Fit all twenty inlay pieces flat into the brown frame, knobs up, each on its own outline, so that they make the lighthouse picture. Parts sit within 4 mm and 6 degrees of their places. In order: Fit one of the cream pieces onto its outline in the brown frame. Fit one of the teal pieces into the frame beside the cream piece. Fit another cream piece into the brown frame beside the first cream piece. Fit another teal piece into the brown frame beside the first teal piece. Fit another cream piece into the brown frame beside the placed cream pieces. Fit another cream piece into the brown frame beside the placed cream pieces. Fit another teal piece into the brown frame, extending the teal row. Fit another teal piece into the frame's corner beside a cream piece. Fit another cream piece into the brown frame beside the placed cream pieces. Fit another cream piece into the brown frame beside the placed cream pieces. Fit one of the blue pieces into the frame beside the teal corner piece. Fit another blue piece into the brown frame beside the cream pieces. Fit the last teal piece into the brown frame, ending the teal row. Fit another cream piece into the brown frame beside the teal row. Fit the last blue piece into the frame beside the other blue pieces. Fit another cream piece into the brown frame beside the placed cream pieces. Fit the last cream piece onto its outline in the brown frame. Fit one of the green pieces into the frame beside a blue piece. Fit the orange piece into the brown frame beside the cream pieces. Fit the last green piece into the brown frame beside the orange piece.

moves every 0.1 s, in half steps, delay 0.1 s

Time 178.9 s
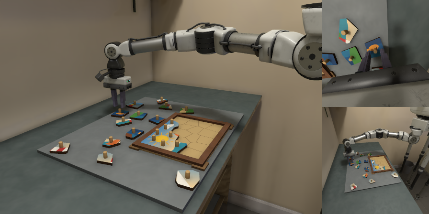C520 R455586480500600501410500544028e542515456

R501528501
R500528500500500500472
R500520500
R500510500
hold
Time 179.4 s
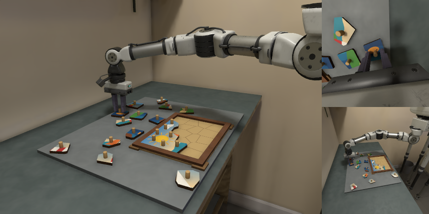C520 R455591480500600501410500544020e542519456

hold
hold
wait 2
R500490500
R500476500
R501456499e504470501
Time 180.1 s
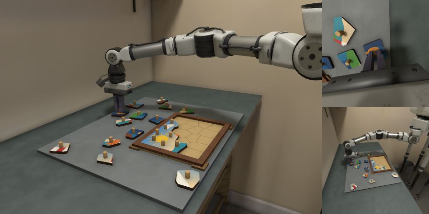C520 R455590480500600501410500544010e542518456

R504448496500496500500
R512450484500486500500
R526462467499476499500
R547480442499468499500
R563492422500462500500e572468538
